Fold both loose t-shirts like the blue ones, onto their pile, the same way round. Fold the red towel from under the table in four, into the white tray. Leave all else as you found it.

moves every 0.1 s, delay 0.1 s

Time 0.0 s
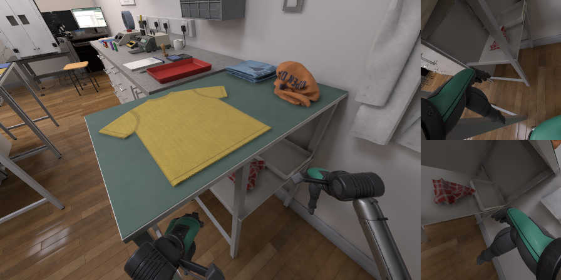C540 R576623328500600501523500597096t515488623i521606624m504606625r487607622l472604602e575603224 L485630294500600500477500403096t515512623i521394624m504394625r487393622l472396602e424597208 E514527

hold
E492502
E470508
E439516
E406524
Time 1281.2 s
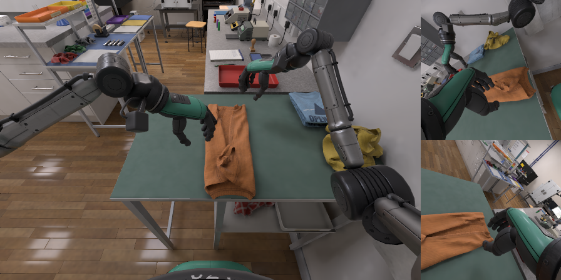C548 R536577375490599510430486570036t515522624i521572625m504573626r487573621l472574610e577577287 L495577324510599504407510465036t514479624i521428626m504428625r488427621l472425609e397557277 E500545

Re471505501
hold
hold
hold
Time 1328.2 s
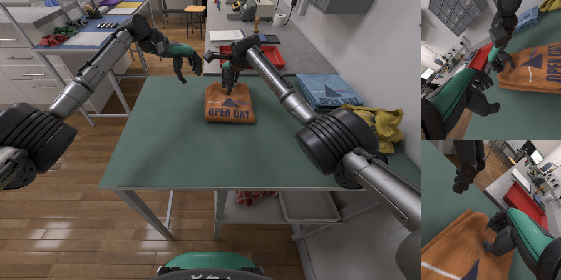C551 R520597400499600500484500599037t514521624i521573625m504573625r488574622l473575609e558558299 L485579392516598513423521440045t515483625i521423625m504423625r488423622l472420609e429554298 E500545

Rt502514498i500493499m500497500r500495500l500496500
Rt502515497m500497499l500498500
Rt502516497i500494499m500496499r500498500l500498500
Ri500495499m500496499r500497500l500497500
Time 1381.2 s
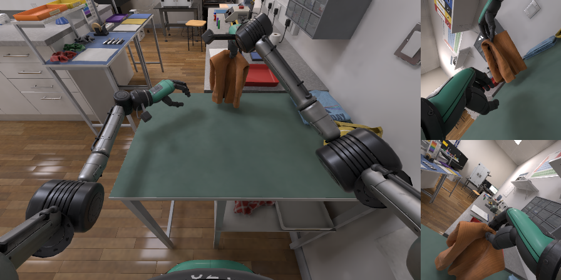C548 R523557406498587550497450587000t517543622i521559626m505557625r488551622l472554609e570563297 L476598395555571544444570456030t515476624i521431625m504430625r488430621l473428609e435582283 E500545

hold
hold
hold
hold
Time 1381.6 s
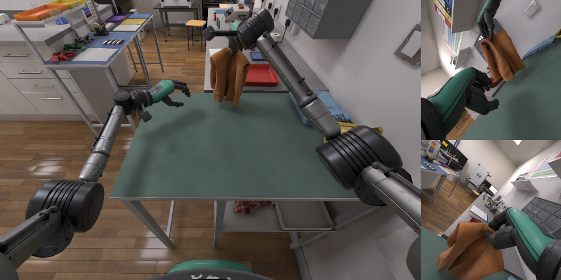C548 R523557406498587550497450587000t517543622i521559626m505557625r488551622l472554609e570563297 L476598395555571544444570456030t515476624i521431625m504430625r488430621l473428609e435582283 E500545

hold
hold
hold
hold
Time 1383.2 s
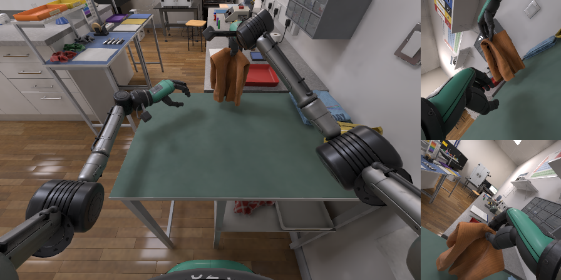C548 R523557406498587550497450587000t517543622i521559626m505557625r488551622l472554609e570563297 L476598395555571544444570456030t515476624i521431625m504430625r488430621l473428609e435582283 E500545

hold
hold
hold
hold
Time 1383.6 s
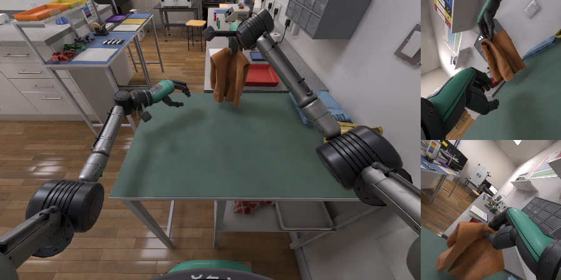C548 R523557406498587550497450587000t517543622i521559626m505557625r488551622l472554609e570563297 L476598395555571544444570456030t515476624i521431625m504430625r488430621l473428609e435582283 E500545

hold
hold
hold
hold
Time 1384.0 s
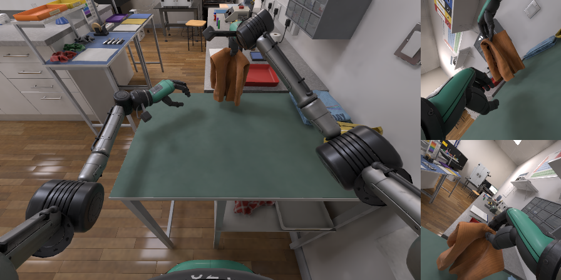C548 R523557406498587550497450587000t517543622i521559626m505557625r488551622l472554609e570563297 L476598395555571544444570456030t515476624i521431625m504430625r488430621l473428609e435582283 E500545

hold
hold
hold
hold
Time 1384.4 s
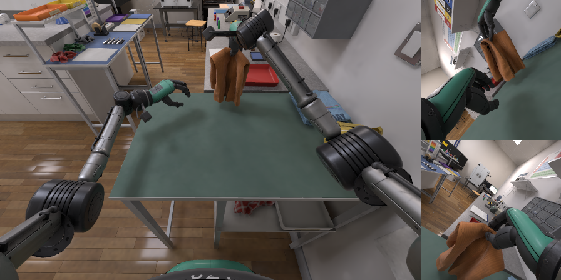C548 R523557406498587550497450587000t517543622i521559626m505557625r488551622l472554609e570563297 L476598395555571544444570456030t515476624i521431625m504430625r488430621l473428609e435582283 E500545

Re492506498
Re485510497
hold
hold
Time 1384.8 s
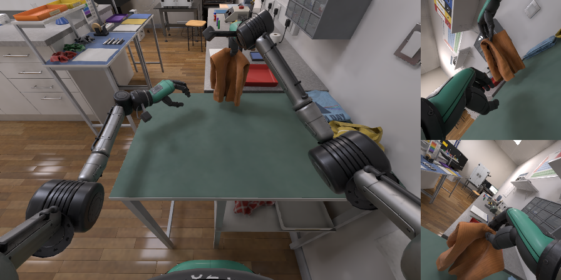C548 R523557406498587550497450587000t517543622i521559626m505557625r488551622l472554609e566565296 L476598395555571544444570456030t515476624i521431625m504430625r488430621l473428609e435582283 E500545

hold
hold
hold
hold
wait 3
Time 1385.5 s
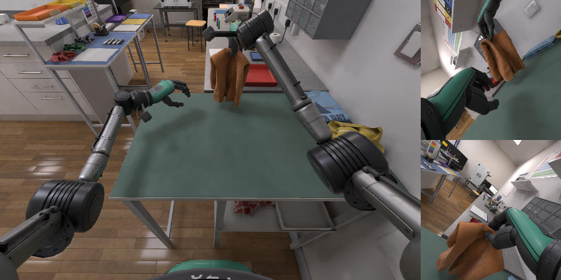C548 R523557406498587550497450587000t517543622i521559626m505557625r488551622l472554609e566565296 L476598395555571544444570456030t515476624i521431625m504430625r488430621l473428609e435582283 E500545

hold
hold
hold
hold
R512495501501500500500
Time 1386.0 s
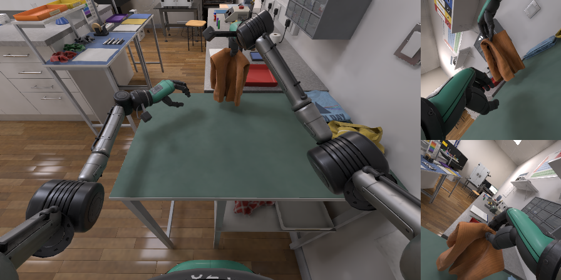C548 R523557406498587550497450587000t517543622i521559626m505557625r488551622l472554609e566565296 L476598395555571544444570456030t515476624i521431625m504430625r488430621l473428609e435582283 E500545

R525491503
R531490504502499500500e520496499
R531489504502499500500
R530489504502500500500
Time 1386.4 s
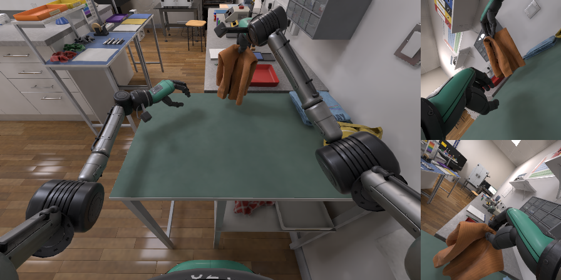C548 R532554407498586551496449586000t517543622i521559626m505557625r488551622l472553609e572565296 L476598395555571544444570456030t515476624i521431625m504430625r488430621l473428609e435582283 E500545

R529490504502500500500
R529490504502499500500
R530490504
R530493503502500500500
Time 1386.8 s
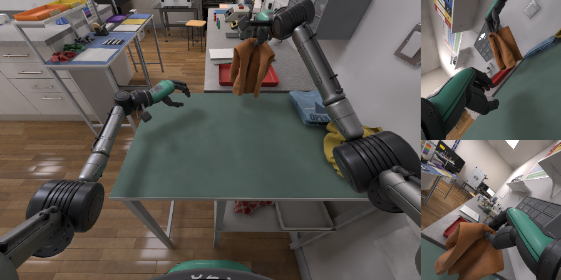C548 R545550409498584554495446584000t517543622i521559626m505557625r488551622l472553609e578563295 L476598395555571544444570456030t515476624i521431625m504430625r488430621l473428609e435582283 E500545

R529497503502499500500
R528499503502499500500
R529499503502500501500
R528499503502499501500
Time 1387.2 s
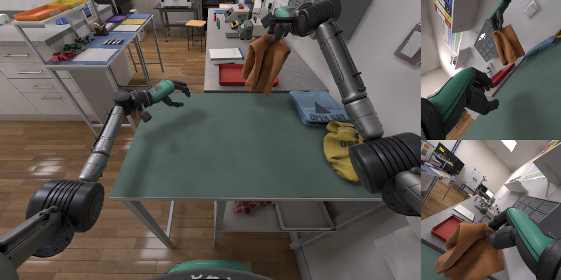C548 R557548411497583556494444583000t517543622i521559626m505557625r488551622l472553609e584562293 L476598395555571544444570456030t515476624i521431625m504430625r488430621l473428609e435582283 E500545

R528499503502499500500
R529499503502500500500
R528499503502499500500
R529499503502499500500
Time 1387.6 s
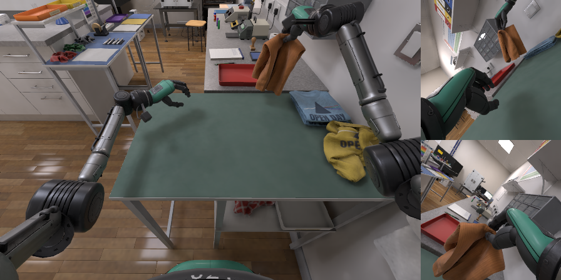C548 R571548413496581559494441581000t517543622i521559626m505557625r488551622l472553609e591561291 L476598395555571544444570456030t515476624i521431625m504430625r488430621l473428609e435582283 E500545

R529498503502500500500
R528498503502500500500
R528499503502499500500
R529500504502499500500
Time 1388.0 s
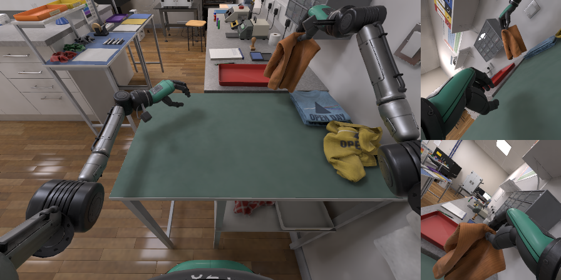C548 R582547414496580560493439579000t517543622i521559626m505557625r488551622l472553609e594559290 L476598395555571544444570456030t515476624i521431625m504430625r488430621l473428609e435582283 E500545

R530500506502500500500
R530500506502500500500
R530501505502499501500
R530501505502499501500
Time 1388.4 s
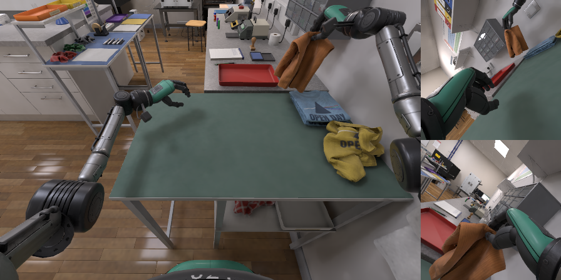C548 R595547417495578563493437577000t517543622i521559626m505557625r488551622l472553609e596556290 L476598395555571544444570456030t515476624i521431625m504430625r488430621l473428609e435582283 E500545

R530502506502500500500
R529501506502500500500
R529501506502500500500
R527501505502500500500
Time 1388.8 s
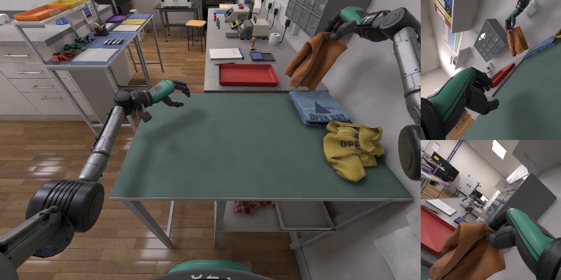C548 R610548420493576565492435575000t517543622i521559626m505557625r488551622l472553609e596548293 L476598395555571544444570456030t515476624i521431625m504430625r488430621l473428609e435582283 E500545

R526500505502500499500
R519500503
hold
R501501500500500500500
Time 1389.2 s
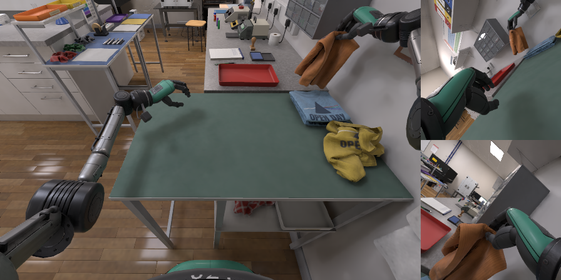C548 R619548422493574567492433574000t517543622i521559626m505557625r488551622l472553609e593537296 L476598395555571544444570456030t515476624i521431625m504430625r488430621l473428609e435582283 E500545

hold
hold
hold
hold
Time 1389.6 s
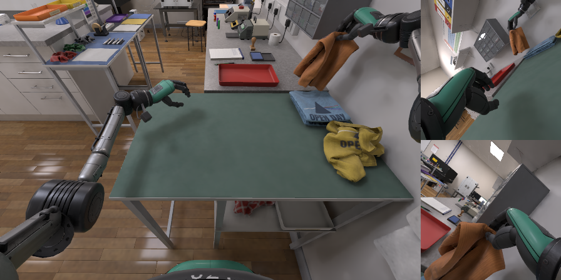C548 R619549422493574567492433574000t517543622i521559626m505557625r488551622l472553609e593536296 L476598395555571544444570456030t515476624i521431625m504430625r488430621l473428609e435582283 E500545

E486493
E459481
E428467
E408458
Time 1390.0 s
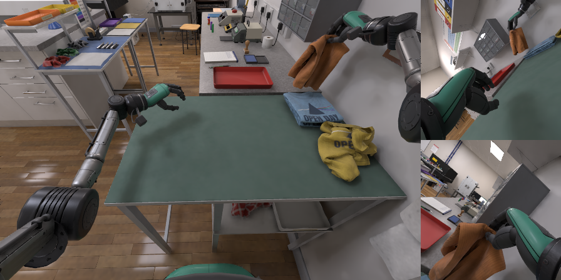C546 R601550431487574566485433573000t517543622i521559626m505557625r488551622l472553609e587537304 L461599391551571549449570451030t515476624i521431625m504430625r488430621l473428609e430583276 E495542

E409457
E430467
hold
hold
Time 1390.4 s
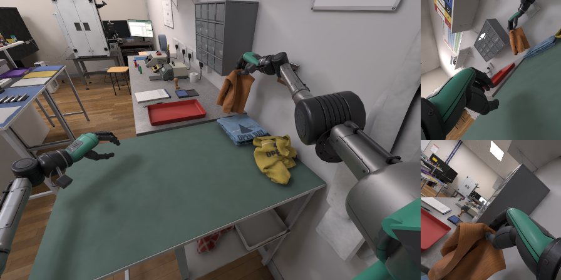C536 R524553451465574557460433563000t517543622i521559626m505557625r488551622l472553609e555540326 L407602364531571563469570436030t515476624i521431625m504430625r488430621l473428609e419586245 E474533

hold
hold
hold
hold
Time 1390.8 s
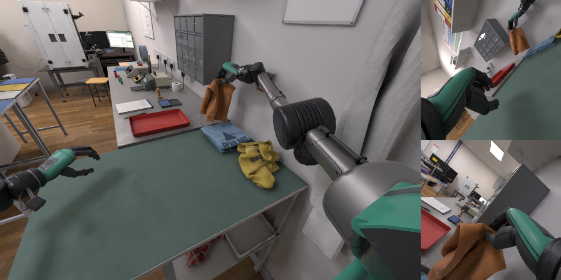C535 R516553451463574556458433561000t517543622i521559626m505557625r488551622l472553609e552540328 L402602360528571565471570435030t515476624i521431625m504430625r488430621l473428609e419587242 E472532

hold
hold
hold
hold
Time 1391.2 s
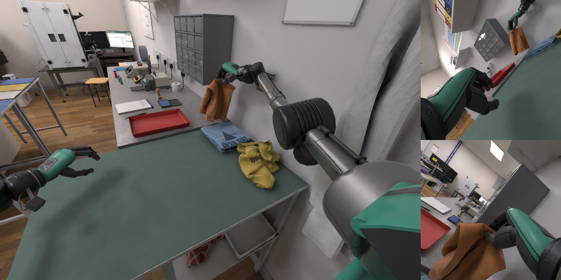C535 R516553451462574556458433561000t517543622i521559626m505557625r488551622l472553609e552540328 L402602360528571565471570435030t515476624i521431625m504430625r488430621l473428609e419587242 E472532

R501505499
R500512499
R500516499
R501515497
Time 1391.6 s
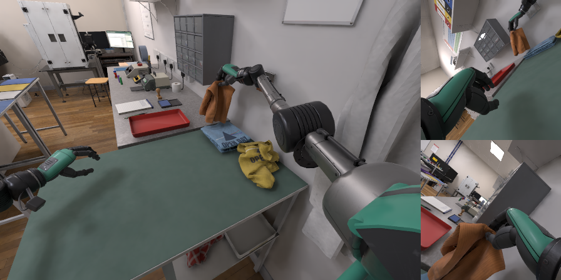C535 R516556451463574556458433561000t517543622i521559626m505557625r488551622l472553609e552543328 L402602360528571565471570435030t515476624i521431625m504430625r488430621l473428609e419587242 E472532

R503512494
R505511490499500500500
R506510487
R506510486
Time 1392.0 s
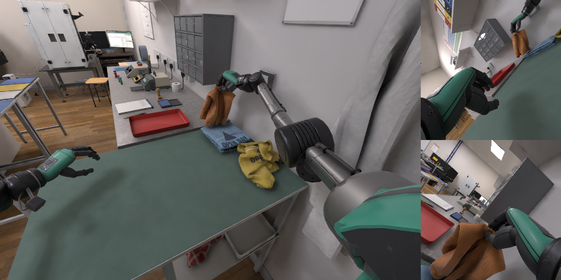C535 R517562449463575555458433562000t517543622i521559626m505557625r488551622l472553609e556553326 L402602360528571565471570435030t515476624i521431625m504430625r488430621l473428609e419587241 E472532

R506510487
R506509488499500499500
R503505492
hold
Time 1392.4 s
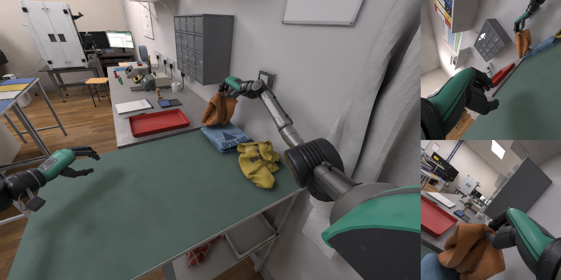C535 R519567443463575555458434562000t517543622i521559626m505557625r488551622l472553609e563563322 L402602360528571565471570435030t515476624i521431625m504430625r488430621l473428609e419587242 E472532

hold
hold
hold
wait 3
Re494503500
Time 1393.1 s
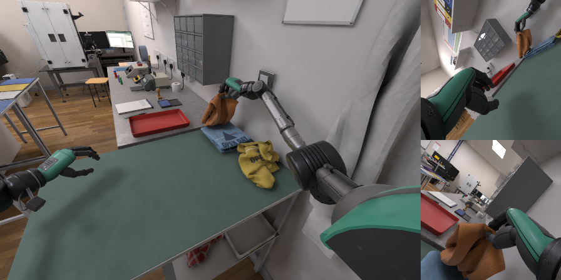C535 R520567442463576554457435563000t517543622i521559626m505557625r488551622l472553609e564564322 L402602360528571565471570435030t515476624i521431625m504430625r488430621l473428609e419587242 E472532

R500500500
hold
hold
hold
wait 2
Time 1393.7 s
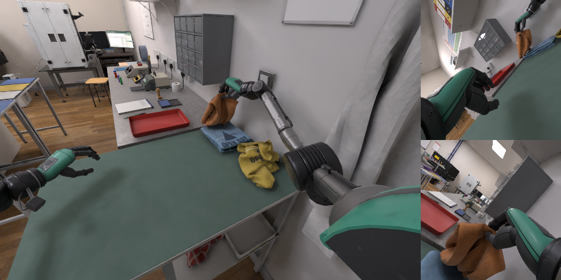C535 R520567443464576554457435563000t517543622i521559626m505557625r488551622l472553609e563564322 L402602360528571565471570435030t515476624i521431625m504430625r488430621l473428609e419587242 E472532

R503503495
R505507490
R506510488499500500500
R506509489
